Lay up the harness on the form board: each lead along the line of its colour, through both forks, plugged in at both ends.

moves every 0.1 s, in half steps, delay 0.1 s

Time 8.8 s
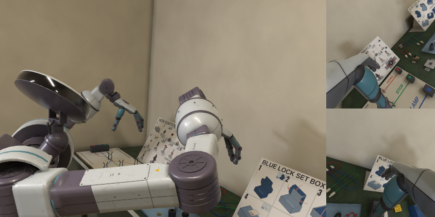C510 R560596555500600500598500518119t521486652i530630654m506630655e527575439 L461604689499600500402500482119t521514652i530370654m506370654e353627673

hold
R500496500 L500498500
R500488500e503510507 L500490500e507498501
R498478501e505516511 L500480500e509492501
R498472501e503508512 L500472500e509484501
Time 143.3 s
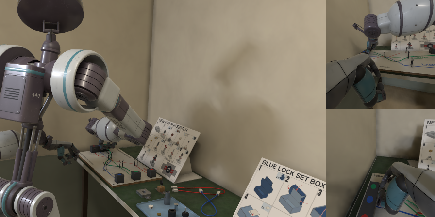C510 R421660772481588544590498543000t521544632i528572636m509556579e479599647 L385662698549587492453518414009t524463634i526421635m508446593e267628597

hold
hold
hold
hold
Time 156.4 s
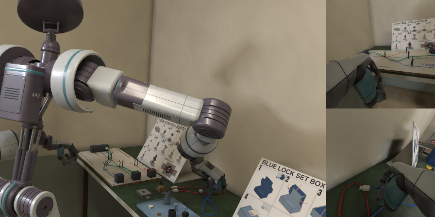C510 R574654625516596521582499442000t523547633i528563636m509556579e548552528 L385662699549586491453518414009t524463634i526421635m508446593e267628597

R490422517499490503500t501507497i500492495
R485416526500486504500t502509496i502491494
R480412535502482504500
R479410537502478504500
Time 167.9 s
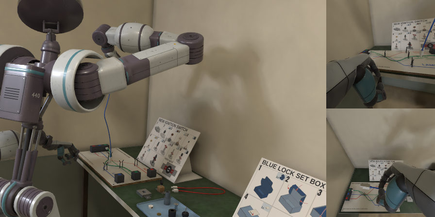C510 R438538686467589532593526526000t525547633i530563636m509556579e533494615 L385662698549586491453518414009t524463634i526421635m508446593e267628597

R512504482489500500500e508482477
R514504481489500500500e507482475
R514504481492500501500e509486475
R515504478492500501500e509492476
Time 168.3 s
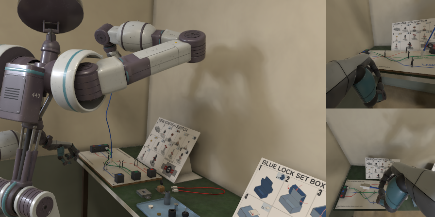C510 R441538683466590527593528524000t524547633i530563636m509556579e534491610 L385662699550586491453518414009t524463634i526421635m508446593e267628597

R515508478491500499500
R514510481491500499500
R512520486491500499500
R507526495
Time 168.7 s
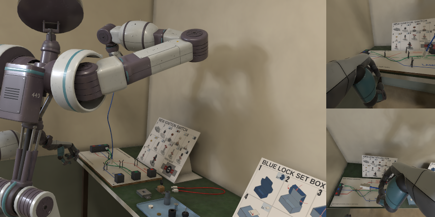C510 R444541678466592521593530522000t524547633i530563636m509556579e536492607 L385662698549587491453518414009t524463634i526421635m508446593e267628597

R500532504
R497538512
R497544519
R496548526
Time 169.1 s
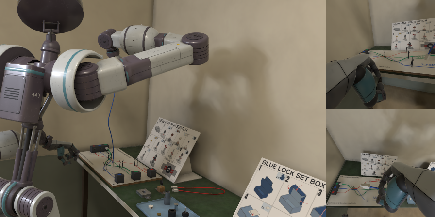C510 R444550680466592520593530522000t524547633i530563636m509556579e536496610 L385662698549587491453518414009t524463634i526421635m508446593e267628597

R495550535502502499500e492520527
R495552544504502498500e489518531
R495552548506504498500t501509496i500491494
R497554554507506497500t501510495i500489493
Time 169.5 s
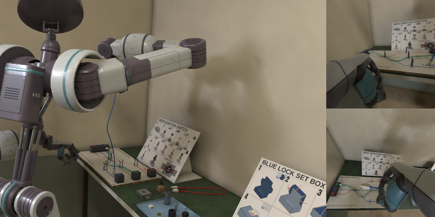C510 R443559688467592521593529522000t524547633i530563636m509556579e534501617 L385662698549587491453518414009t524463634i526421635m508446593e267628597

R497554560511506495500t501511494i501488492
R497556564511506495500t502513493i502487491
R495558565511506495500t502514492i502486490e476526545
R497558569513508494500t502515492i502485490e474532546
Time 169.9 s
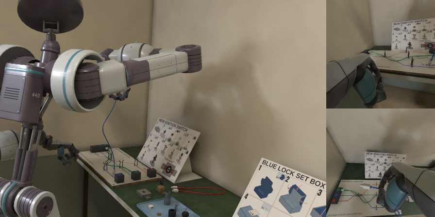C510 R443571701471591528595525519000t524548633i528563635m509556579e530507627 L385662698549587491453518414009t524463634i526421635m508446593e267628597

R498558571512508493500e473550549
R499560574512508493500e470550548
R500562576512510493500e468542547
R505562576510510493500e467536545
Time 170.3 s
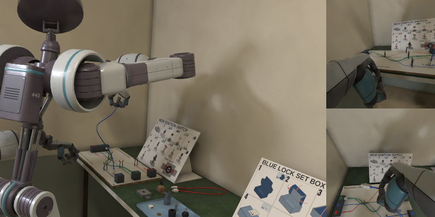C510 R443586719478590537597518515000t524548633i529563635m509556579e523517637 L385662698549587491453518414009t524463634i526421635m508446593e267628597

R507564577510510493500e465536541
R511564580510510493500e465538539
R516562582509510492500e462536538
R522568582508510492500e462538538
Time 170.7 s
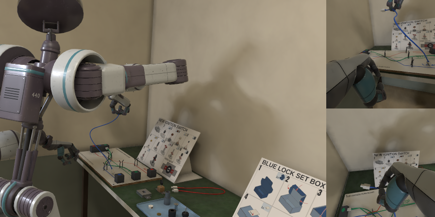C510 R445600737485589543599512509000t524548633i529563635m509556579e515525646 L385662698549587491453518414009t524463634i526421635m508446593e267628597

R525566583506508493500e461538536
R529562583503508492500e460538534
R533562582503510492500e458538533
R535564581501510493500e455540532
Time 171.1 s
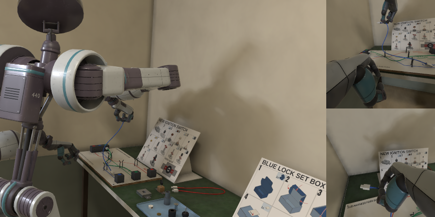C510 R452614755493589545600507502000t524548633i529563635m509556579e506533654 L385662698549587491453518414009t524463634i526421635m508446593e267628597

R537564580499510494500
R535566576499510494500e453576522
R535572570497510493500e450592520
R531580561493510494500e439576524
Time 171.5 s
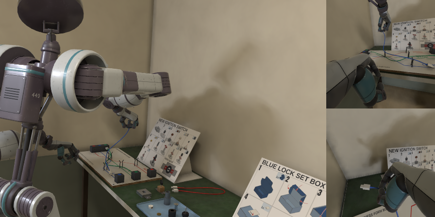C510 R460629771500591543600502495000t524548633i529563635m509556579e495548660 L385662698549587491453518414009t524463634i526421635m508446593e267628597

R526582554491510495500e427558527
R516582541489508496500e422550525
R508586525488508497500e420552521
R504584514487508499500e423552518
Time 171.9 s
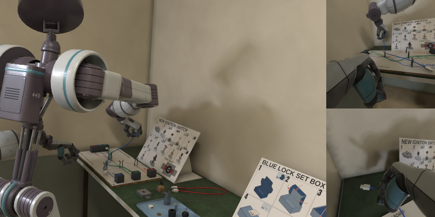C510 R464647780504594533599500489000t524548633i529563635m509556579e479560666 L385662699549587491453518414009t524463634i526421635m508446593e267628597

R502576510487506499500e426558510
R501566506491504499500e433564501
R501560502496504500500e441562495
R503550501497502499500e456550493
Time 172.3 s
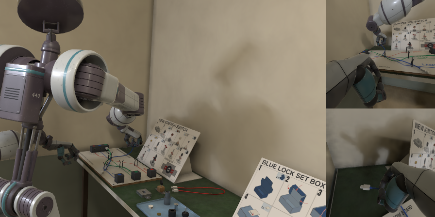C510 R464662781505597525599499485000t524548633i529563635m509556579e464573667 L385662699549587491453518414009t524463634i526421635m508446593e267628597

R502542499e468542492
R500530500
R500518500t502513494i502487491
R502512499t502511494i502488492m500500499
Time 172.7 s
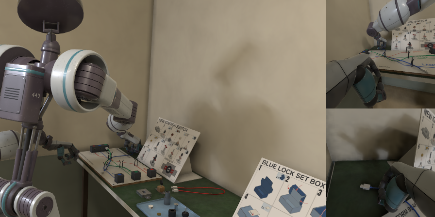C510 R465669781505597525599499485000t524548633i529563635m509556579e458578666 L385662699549587492453518414009t524463634i526421635m508446593e267628597

Rt502509496i502490494
Rt502511495i502489493
Rt503512495i503488492
Rt503514494i503486491
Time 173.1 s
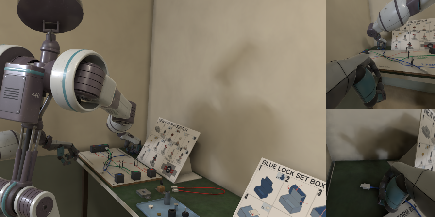C510 R465669781505597525599499485000t523548632i528563635m509556578e458579666 L385662698549587491453518414009t524463634i526421635m508446593e267628597

Rt503514493i503486490m500500501
hold
Rt502508496i501493494m500499504
Rt501497500i499507499m500498509
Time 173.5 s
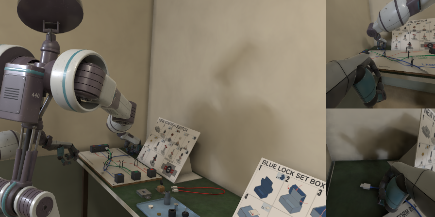C510 R465669781505597525599499485000t523548632i528563635m509555579e458579666 L385662698549587491453518414009t524463634i526421635m508446593e267628597

Rt501489501i498516500m500499508
Rt501487502i498517501
Rt500486503i498515501m500500503
Rt500489503i499510501m500500506
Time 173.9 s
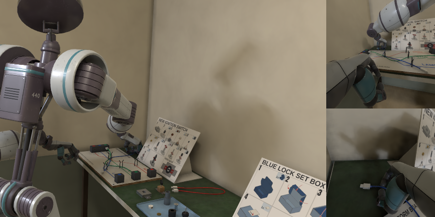C510 R465669781505597525599499485006t525540631i526578634m509554587e459579666 L385662698549587491453518414009t524463634i526421635m508446593e267628597

Rt499491503i499506501
Rt500498501i500499500m500500503
Rt500506499i501491498m500500497
Rt500512497i502486496
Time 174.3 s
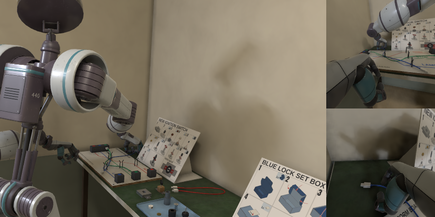C510 R465669781505597525599499485013t525535632i526583634m509554593e459579666 L385662698549587491453518414009t524463634i526421635m508446593e267628597

Rt500514496i502486495m500500496
Rt500509498i501493498m500500496
R500502500t499490503i498509504m500500503
R500498500t499484506i498512506m500499504
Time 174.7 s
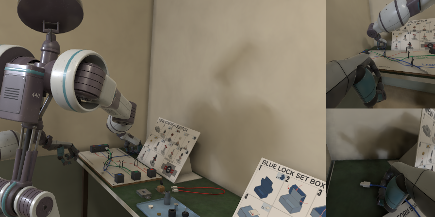C510 R465669781505597525599499485000t525547629i527572632m509554588e458579666 L385662699549586491453518414009t524463634i526421635m508446593e267628597

R497492499t499483506i498510504
R497484499t499488504i499506502m500501502
R500474500i500501500
R503466501t500502500
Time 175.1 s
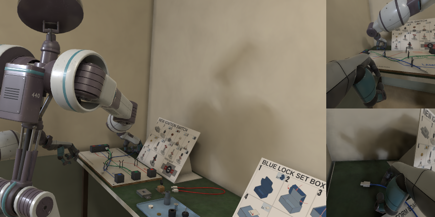C510 R464667781505597525599498485018t524530635i526582636m509554592e461577666 L385662698549586491453518414009t524463634i526421635m508446593e267628597

R500472500t500506498i500498499
R500482500t500506498
R500492500t500504499
hold
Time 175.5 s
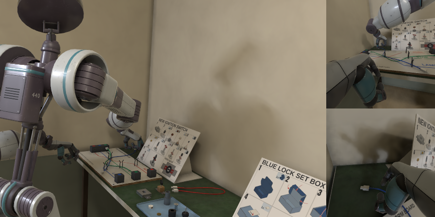C510 R465661781505597525599498485013t524534633i526581635m509554593e464575666 L385662698549586491453518414009t524463634i526421635m508446593e267628597

R500502500
hold
R500498500
R498482496
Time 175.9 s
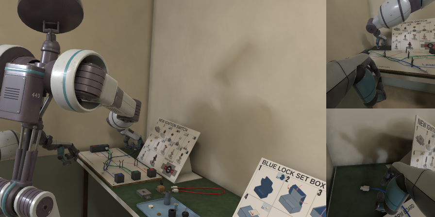C510 R465661781505597525599499485011t524536634i526581635m509554593e464575666 L385662699549586491453518414009t524463634i526421635m508446593e267628597

R499464492502500499500
R496444476504496498500e569472488
R490432456503492497500e592468480
R487428434505490496500e604470468
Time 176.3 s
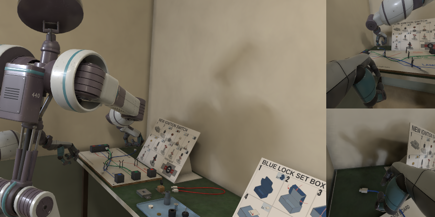C510 R464652777506596527599497487011t524536634i526581635m509554593e478570663 L385662699550586491453518414009t524463634i526421635m508446593e267628597

R482434418507488495500e603476460
R481436410507486495500e595474457
R479442407507484495500e584476457
R486452402507484497500e583480451
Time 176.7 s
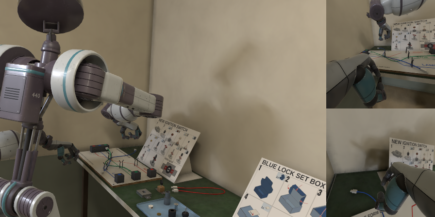C510 R459635757508593535600493498011t524536634i526581635m509554593e499565653 L385662698550586491453518414009t524463634i526421635m508446593e267628597

R495458398507482497500e585480444
R510460396506478499500e589478433
R521464397503474503500e594474420
R535472398502472506500e599472405
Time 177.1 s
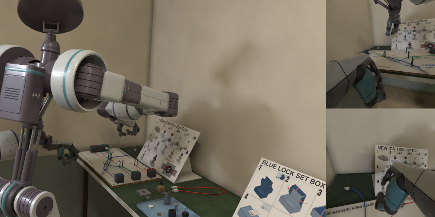C510 R460626735502591542599491513011t524536634i526581635m509554593e518560639 L385662699550586491453518414009t524463634i526421635m508446593e267628597

R543476399502472506500e599472392
R553480401501470508500e597470376
R558484403499468509500e594466359
R564488405499466509500e586464345
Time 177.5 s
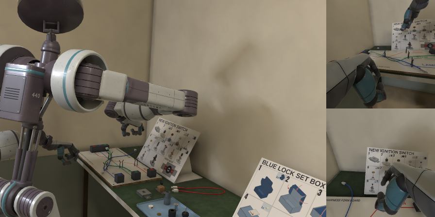C510 R470621714489590542594495535011t524536634i526581635m509554593e539553613 L385662699550586491453518414009t524463634i526421635m508446593e267628597

R567490408498466510500e575462335
R571492411496468511500e562460330
R571492413496468511500e547460325
R574494414495468509500e532462327
